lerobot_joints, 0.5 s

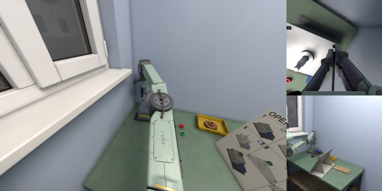R joints -4 103 -86 28 -87 102 -86, 889 226 129, 2 3 -100, 88 48 3, 3. Torso joints 604. Base. Camera 242 27 537, 82 26 -51, 30 -95 0
{"j1.pos": -3.9, "j2.pos": 103.3, "j3.pos": -85.6, "j4.pos": 28.2, "j5.pos": -86.6, "j6.pos": 102.1, "j7.pos": -85.5, "grip.pos": 3, "t1.pos": 603.7, "forward.pos": 0.0, "left.pos": 0.0, "turn_left.pos": 0.0}

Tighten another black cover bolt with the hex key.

{"j1.pos": -4.7, "j2.pos": 103.2, "j3.pos": -85.6, "j4.pos": 26.4, "j5.pos": -86.7, "j6.pos": 102.2, "j7.pos": -98.9, "grip.pos": 0, "t1.pos": 603.7, "forward.pos": 0.1, "left.pos": 0.0, "turn_left.pos": 0.0}
